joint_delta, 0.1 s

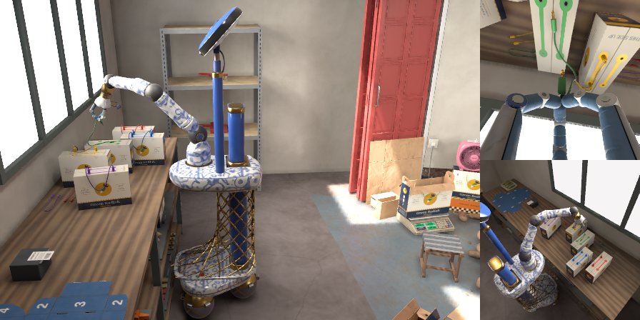R joints -18 38 -63 69 45 69 -107, 650 -166 354, 42 -8 -91, 37 92 9, 0, tips 0 -7 133, 9 7 134, -6 3 134. Torso joints 571. Base. Camera -28 2340 1039, -6 -93 -36, -100 7 -1

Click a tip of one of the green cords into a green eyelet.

R531529544498530489490499t500506496i492494494m508495493 B500500500
